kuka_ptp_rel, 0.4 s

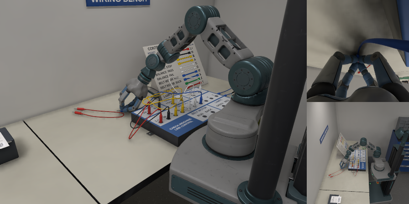R joints 88 -75 46 93 -28 15 -84, 599 -134 843, 45 36 -82, 1 91 41, 5, tips 0 -14 155, 13 0 155, 0 10 153, -9 0 153. Torso joints 579. Base. Camera -93 601 1317, 53 -75 -41, -82 -58 0

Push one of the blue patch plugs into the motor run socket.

PTP_REL {A1 0.01, A2 0.04, A3 -0.99, A4 0.19, A5 -0.13, A6 0.72, A7 0.36}
GRIP(0.0)
